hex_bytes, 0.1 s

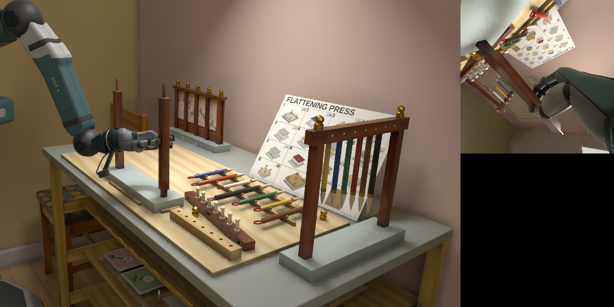R -157 280 1049, 61 -23 -76, 78 0 63, 15, tips 11 31 123, 24 62 125, 7 62 125. Base. Camera 462, 1 28 96, 100 -5 0

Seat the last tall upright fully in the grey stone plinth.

8298017F4800800800FDA810800809800800800800800800800800800
